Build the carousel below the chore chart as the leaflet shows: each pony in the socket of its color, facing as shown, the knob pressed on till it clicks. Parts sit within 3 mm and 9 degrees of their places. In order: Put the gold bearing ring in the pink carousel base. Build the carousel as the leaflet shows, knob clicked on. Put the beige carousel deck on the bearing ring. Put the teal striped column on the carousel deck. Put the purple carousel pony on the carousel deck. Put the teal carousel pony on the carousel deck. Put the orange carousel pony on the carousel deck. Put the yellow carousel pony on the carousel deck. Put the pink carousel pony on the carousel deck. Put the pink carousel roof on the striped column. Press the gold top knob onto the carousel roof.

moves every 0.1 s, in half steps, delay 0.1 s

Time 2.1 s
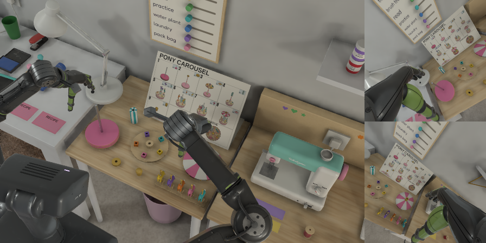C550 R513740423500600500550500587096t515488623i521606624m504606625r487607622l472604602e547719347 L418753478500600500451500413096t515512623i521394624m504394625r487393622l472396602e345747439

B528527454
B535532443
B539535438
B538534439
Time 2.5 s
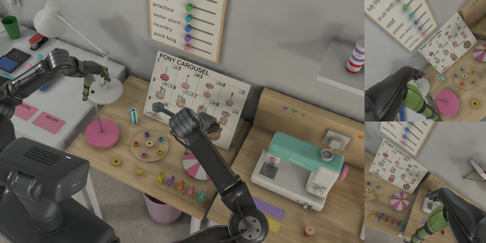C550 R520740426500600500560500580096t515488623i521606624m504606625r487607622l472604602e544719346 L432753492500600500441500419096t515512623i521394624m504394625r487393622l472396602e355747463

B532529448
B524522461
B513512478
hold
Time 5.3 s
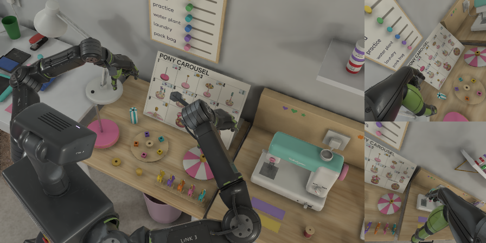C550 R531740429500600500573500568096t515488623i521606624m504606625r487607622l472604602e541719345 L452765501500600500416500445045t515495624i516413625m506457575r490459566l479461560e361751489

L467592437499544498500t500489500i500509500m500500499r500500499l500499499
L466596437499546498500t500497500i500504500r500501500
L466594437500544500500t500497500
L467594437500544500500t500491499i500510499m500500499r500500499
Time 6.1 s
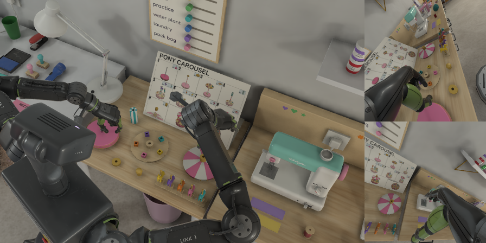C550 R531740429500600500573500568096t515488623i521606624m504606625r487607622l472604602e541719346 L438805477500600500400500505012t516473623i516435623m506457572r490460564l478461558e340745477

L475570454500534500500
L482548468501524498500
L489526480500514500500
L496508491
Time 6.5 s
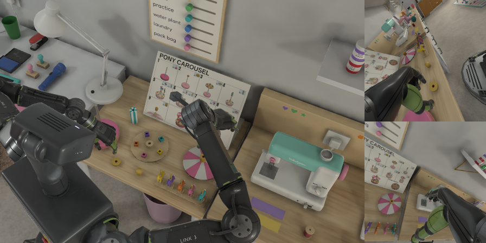C550 R531740429500600500573500568096t515488623i521606624m504606625r487607622l472604602e541719346 L433821467500600500405500530031t515485624i515422625m506457575r490460566l478461560e340747477

L501498496500500500500
L501496498
hold
L507504498
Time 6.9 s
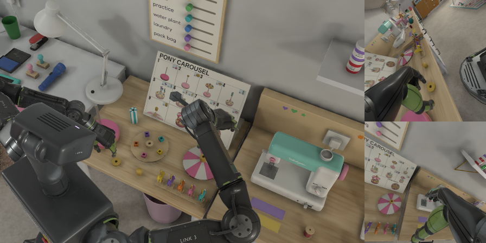C550 R531740429500600500573500568096t515488623i521606624m504606625r487607622l472604602e541719346 L432822466500600500405500532031t515485624i515422625m506457575r490460566l478461560e340748477

L518516497
L530532496
L541544495
L535544495e534546513
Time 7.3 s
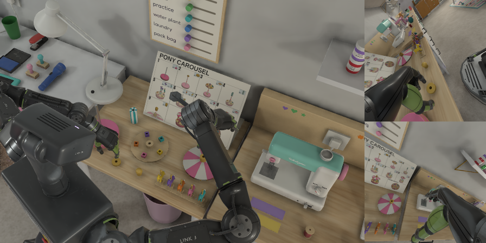C550 R531740429500600500573500568096t515488623i521606624m504606625r487607622l472604602e541719346 L436826466500600500405500532031t515485624i515422625m506457575r490460566l478461560e343754478

L519536497e525526509
L507522498e510518501
L499510496e501508498
hold
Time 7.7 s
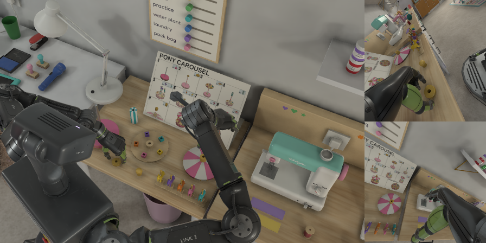C550 R531740429500600500573500568096t515488623i521606624m504606625r487607622l472604602e541719346 L441835465500600500405500532031t515485624i515422625m506457575r490460566l478461560e348762480

hold
hold
hold
hold
L499496498
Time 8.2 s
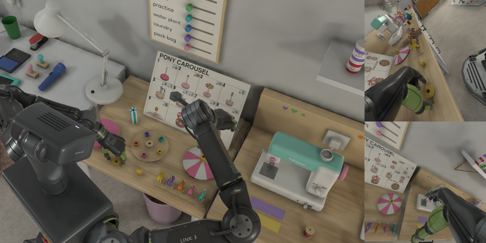C550 R531740429500600500573500568096t515488623i521606624m504606625r487607622l472604602e541719346 L441835465500600500405500532031t515485624i515422625m506457575r490460566l478461560e348762480

L499494498
L501496498
hold
hold
hold
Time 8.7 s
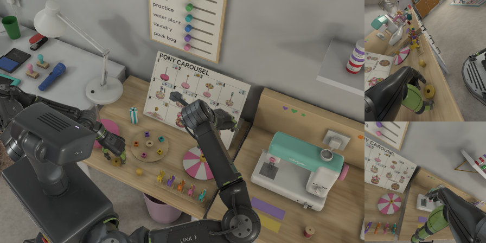C550 R531740429500600500573500568096t515488623i521606624m504606625r487607622l472604602e541719346 L441835465500600500405500532031t515485624i515422625m506457575r490460566l478461560e348761480

L499500498
L499504498
L499506498
L501506498
L501506498
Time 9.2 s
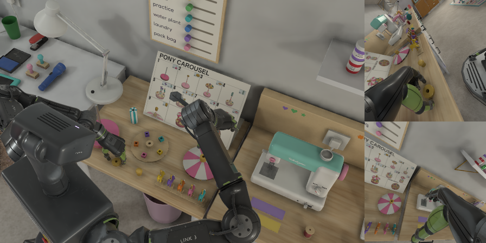C550 R531740429500600500573500568096t515488623i521606624m504606625r487607622l472604602e541719346 L441836465500600500405500532031t515485624i515422625m506457575r490460566l478461560e349762480

L499504498
L499498498
hold
hold
hold
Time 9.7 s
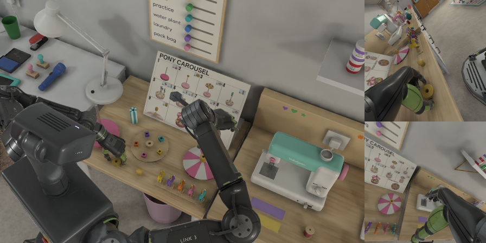C550 R531740429500600500573500568096t515488623i521606624m504606625r487607622l472604602e541719346 L441836465500600500405500532031t515485624i515421625m506457575r490460566l478461560e349762480

Li500499500
hold
hold
L499500498
L501502498
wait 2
Lt500495500i500505500
L499502498
hold
Lt500495500i500505500
Li500505500
Lt500495500i500505500
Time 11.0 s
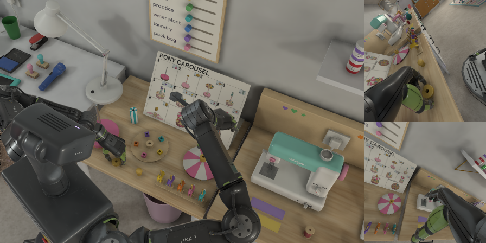C550 R531740429500600500573500568096t515488623i521606624m504606625r487607622l472604602e541719346 L441836465500600500405500532026t515482625i515426625m506457575r490460566l478461560e349762480

Lt500495500i500505500
Lt500495500i500506500
Lt500495500i500506500
Lt500494500i500507500
Lt500498499i500504499
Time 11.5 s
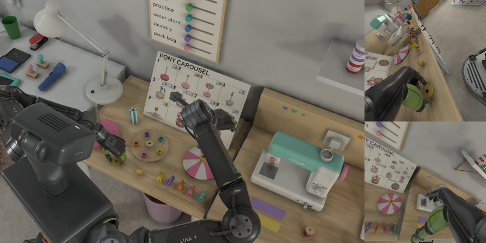C550 R531740429500600500573500568096t515488623i521606624m504606625r487607622l472604602e541719346 L441836465500600500405500532021t515479625i515429626m506457574r490460566l478461560e349762480

Lt500494498i501508498m500500498r500500499l501499499
Lt501492498i502509498m500500497r500500497l501500497
hold
Lm500500497r500500497l501500497
Lm500500497r500500497l501500497
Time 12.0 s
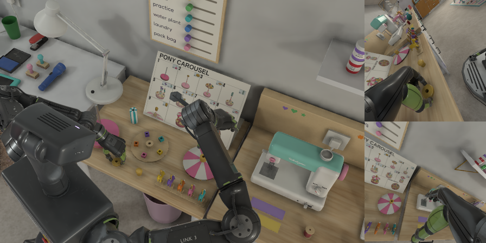C550 R531740429500600500573500568096t515488623i521606624m504606625r487607622l472604602e541719346 L441836465501600500405501532019t515478624i515430626m506457572r490460564l479461558e349762480

hold
L496500499m500500497r500500497l500500498
L496484499
L499462504m500500497r500499498l500499498
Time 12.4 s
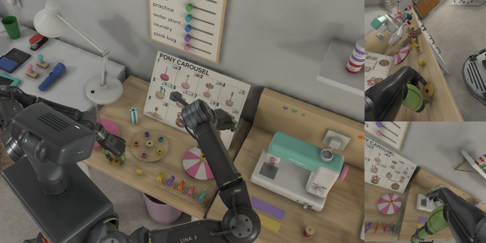C550 R531740429500600500573500568096t515488623i521606624m504606625r487607622l472604602e541719346 L441836465501600500405501532019t515478624i515430626m506457569r490460560l479461555e349762480

L505434520500494500500
L509416536500488500500
L509402552500486500500m500499498r500499499l500499499
L507394564500484500500
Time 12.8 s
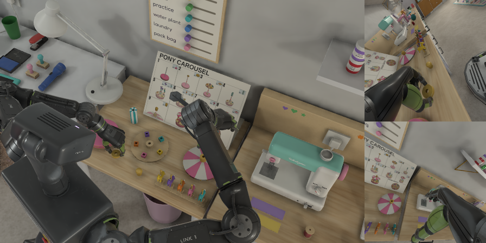C550 R531740429500600500573500568096t515488623i521606624m504606625r487607622l472604602e541719346 L442824470500600500404500527019t515478624i515431626m506457566r490459559l479460553e347757480

L497398572499482502500
L485402577499482502500i500508498r499499499
L473406582500482500500
L463414581500482500500
